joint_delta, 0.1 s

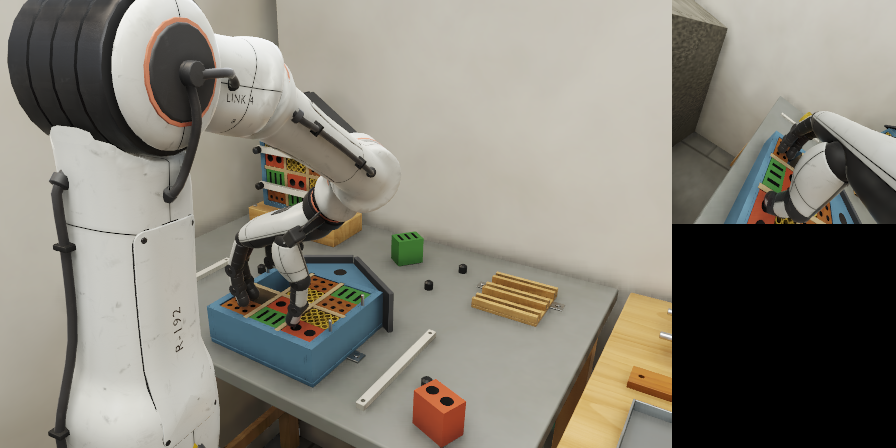R joints -21 -2 123 31 71 -127, 387 297 914, 0 12 -99, -18 98 12, 71, tips 21 19 176, 33 111 178, 9 112 178, -15 58 87, -31 55 81. Torso joints 392. Base. Camera -73 -354 1384, 63 67 -39, 73 -69 -2

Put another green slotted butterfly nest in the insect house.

R501500502503500496504t500497500i500500500m500500500r501498504l500501503 B500500500
